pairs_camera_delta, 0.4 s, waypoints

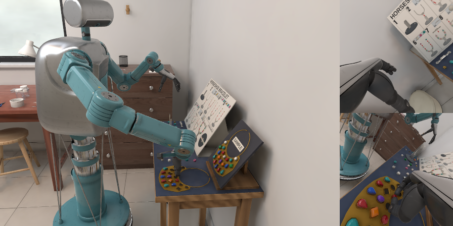R 27 241 980, -1 93 36, -6 -36 93, 2, tips 17 34 107, 18 57 108, 7 45 63. L -6 -145 1547, -1 93 36, -100 2 -8, 96, tips 15 12 123, 21 -106 124, 4 -106 125. Base. Camera 581, 2 -93 -36

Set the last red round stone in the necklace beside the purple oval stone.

R: position x=+0 y=-6 z=-2 rotation rx=-0.1 ry=-0.1 rz=+0.1 grip=+2 thumb thumb_x=+0 thumb_y=-2 thumb_z=+0 index index_x=+0 index_y=+2 index_z=+0 middle middle_x=+0 middle_y=+0 middle_z=+0 | L: position x=+0 y=+0 z=+0
